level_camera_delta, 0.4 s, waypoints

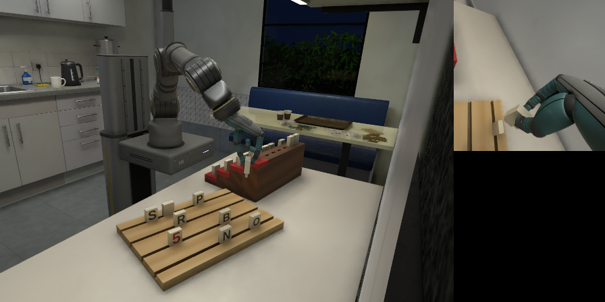R 59 238 643, 1 100 -1, 99 -1 -12, 3, tips 13 28 104, 13 50 106, 6 38 54. Base. Camera 1274, 1 32 95, 100 -4 0

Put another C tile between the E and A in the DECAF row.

R548461630501411500497t500505499i500496498m500499502 B500500500
